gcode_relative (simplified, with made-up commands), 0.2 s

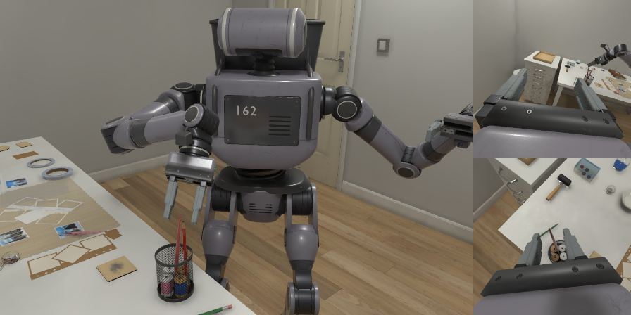R 596 -141 209, 63 -10 -77, 3 -99 15, 44. L 384 443 320, 81 -58 -7, -58 -82 3, 94. Camera 1281 34 591, -93 -9 -35, -10 100 0

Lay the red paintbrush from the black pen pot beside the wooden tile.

T1 G91 G1 X4.5 Y-1.9 Z-10.6 A0.0 B0.0 C0.0 S32.1
